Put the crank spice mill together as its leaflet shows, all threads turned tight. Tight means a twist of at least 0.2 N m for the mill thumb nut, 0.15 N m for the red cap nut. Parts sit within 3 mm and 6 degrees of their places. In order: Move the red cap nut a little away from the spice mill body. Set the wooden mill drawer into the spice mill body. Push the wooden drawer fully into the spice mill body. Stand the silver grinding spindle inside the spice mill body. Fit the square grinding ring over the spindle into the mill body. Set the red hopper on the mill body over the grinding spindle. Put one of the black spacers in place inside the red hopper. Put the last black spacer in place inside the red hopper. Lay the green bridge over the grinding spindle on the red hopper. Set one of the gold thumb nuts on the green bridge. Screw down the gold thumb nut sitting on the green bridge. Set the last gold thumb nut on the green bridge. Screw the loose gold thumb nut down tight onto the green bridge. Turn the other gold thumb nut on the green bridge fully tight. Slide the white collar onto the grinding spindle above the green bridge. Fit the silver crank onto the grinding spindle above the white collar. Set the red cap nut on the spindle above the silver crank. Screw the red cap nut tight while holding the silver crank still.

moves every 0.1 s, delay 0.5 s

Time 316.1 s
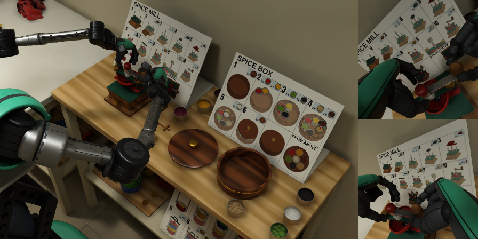C546 R470762555434547558566500575011t516529624i516564624m507545563r490542557l478541551e469726427 L454761570500600500434500425041t515482624i524426625m506425625r490459562l478460556e353723551

L504497508
L499499505r500500501
L498499505t500495499l500501501
L498499505
L499500505t499493499
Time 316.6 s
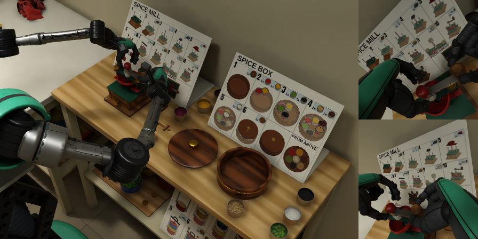C546 R470762555434547558566500575011t516529624i516564624m507545563r490543556l478542551e469726427 L455761571500600500434500425042t515482624i524425625m506425625r490459565l478460558e354722551

L500500505t500493500
L500500505
L501500505t501492500
L502500505
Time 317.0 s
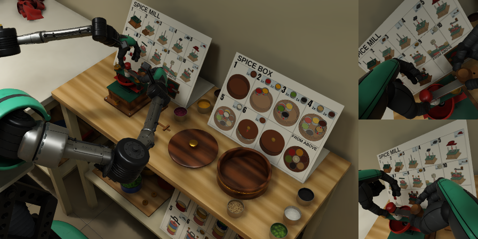C546 R470762554434547558566500575011t516529624i516564624m507545563r490543556l478542551e469726427 L456760574500600500434500425046t515486624i524425625m507425625r490460566l479461559e355721551

L503500504t502493499
L503500503t503493499
L504500502
L504499502t504497500
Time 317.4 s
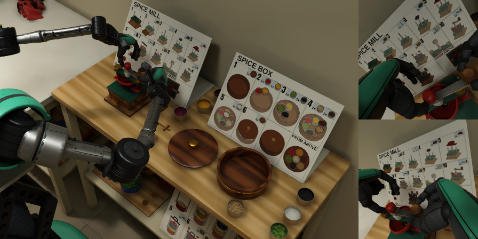C546 R470762554434547558566500575011t516529624i516564624m507545563r490543556l478542551e469726427 L456760575500600500434500425044t514484624i524425625m507425625r490460566l478461560e354721551

L505499501t504499500
L505499500
L506499499t504501500
L506499499t505501501
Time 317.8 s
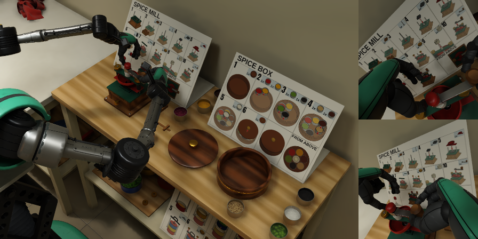C546 R470762555434547558566500575011t516529624i516564624m507545563r490543556l478542551e469726427 L456761577500600500434500425039t513479624i524425625m507425625r490460566l478461560e355721551

L506500498t505502501
L506500497t506502501
L506500495
L505500494t507503500
